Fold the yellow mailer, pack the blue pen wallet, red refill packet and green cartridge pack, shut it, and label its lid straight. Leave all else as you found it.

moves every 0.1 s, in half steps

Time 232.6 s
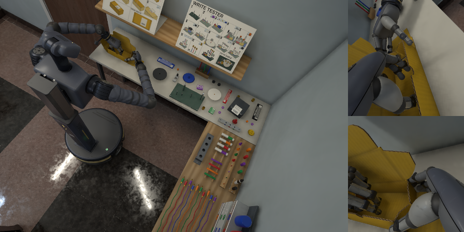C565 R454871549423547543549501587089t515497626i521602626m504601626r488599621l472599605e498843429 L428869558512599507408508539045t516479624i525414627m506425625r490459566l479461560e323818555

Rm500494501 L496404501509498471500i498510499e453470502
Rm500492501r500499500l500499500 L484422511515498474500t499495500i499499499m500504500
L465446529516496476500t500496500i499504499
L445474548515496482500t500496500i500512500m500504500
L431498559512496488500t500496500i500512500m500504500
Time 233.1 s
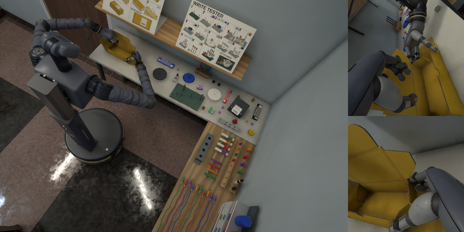C565 R454871549423547543549501587089t515498626i521603625m504601627r488598621l472598605e498843430 L422850565534592520411524538034t515477625i524426625m506429625r490459566l479461560e307814554

L432510566514494492500t500496500i500505500m500504500
L444516568515492496500t500499500i500501500m500501500
L473516566518486501500t500493498i500505499m500503499r500500499l500500499
L512518561523480506500t500499500i500503500m500502500r500501500l500501500e517488509
L536516553525480506500t500493498i499503499m500503499r500500499l500500499
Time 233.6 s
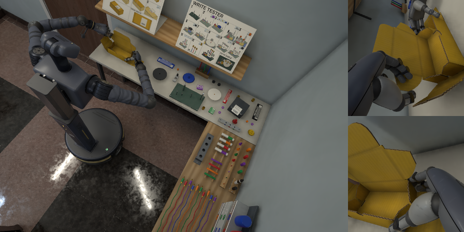C565 R454871549423547543549501587089t517498626i521603625m504601627r488598621l472598605e498843430 L411854583532586539407520532021t515470624i524435625m506434624r490460565l479461559e299815551

Rt497519502 L537512547521482506500t501486496i499506498m500506498r500500497l500500498
L518508527510490504500t500502500i500499500m500499501r500500501l500500501
Rt500512500i500490502m500498499r500499500l500500501 L494496497492504501500t500507502
Rt501508499i501492501m500499498r500498500l500499501 L476486476478516498500
Ri501493500m500499499r500498500 L474484473474518498500
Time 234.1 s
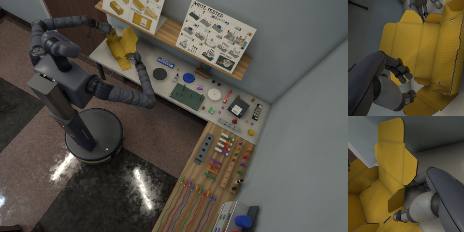C565 R454872549423547543549501587058t515519628i520590628m504594627r488598621l472598605e498843429 L415855588528586543406517529021t515470624i523435625m506434625r490460566l478461560e303814552

Rt501503498i500496499m500498499r500497500l501497501
Rt500473497i500514497m500500499r500499500l500499500 L499500496496504499500
Rt500478498i500509498r500497500l500498501
hold
hold
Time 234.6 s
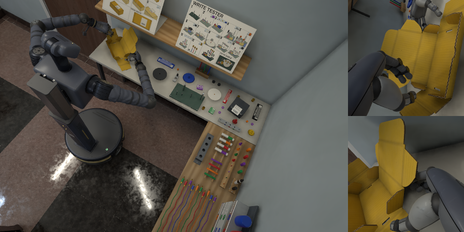C565 R454872549423547543549501587076t515502625i521594626m504593625r488594621l472595607e498843430 L412853585532589533408520534023t515472624i523434625m506434625r490460566l478461560e301814552

Ri500498499 L491494490492506499500
R498498498t500508500i500498500m500497500 L481488481484512499500t500505500i500496500m500496500
Rt500518500i500493501m500494500 L465486478476516496500t500510500i500491500m500491500
Rt500498500i501500500m500500501 L448486481473518491500
L425490497476516484500t500505500
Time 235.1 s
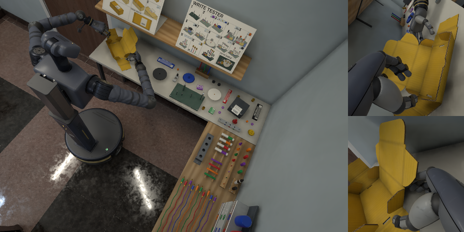C565 R454872549423547543549502587062t515513625i521589626m504589625r488593621l472594607e498843429 L407851580536591518412527539036t515479624i524428625m506428625r490460566l478461560e297816550

Rt500489499i500503499 L409498513479514478500
L408514519484510477500
L422528519485508479500e466520474
L455540513492506488500
L488544508
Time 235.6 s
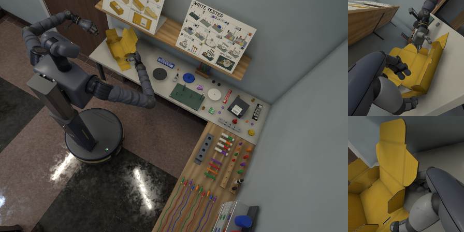C565 R454872549423547543549501587076t515501624i521592625m504592626r488593621l472594607e498843429 L385854583554584499424550541042t515482624i524425625m506425625r490460566l478461560e286822542

L502530502
hold
hold
hold
hold
hold
